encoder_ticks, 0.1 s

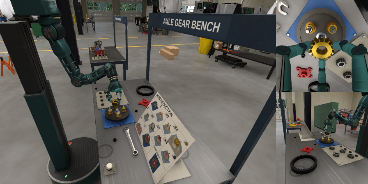R joints 24 11 110 -31 -93 -137, 406 -207 136, 0 0 -100, -24 97 0, 50, tips 0 -36 152, 31 18 152, -25 15 151. Torso joints 784. Base. Camera 257 -1100 708, 30 82 -49, 94 -33 2
2318,2173,3294,1697,990,492,50,0,-36,152,31,18,152,-25,15,151,784,0,0,2048

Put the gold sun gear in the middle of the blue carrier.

2316,2175,3293,1695,988,492,36,0,-20,147,13,2,144,-12,10,146,785,0,0,2048
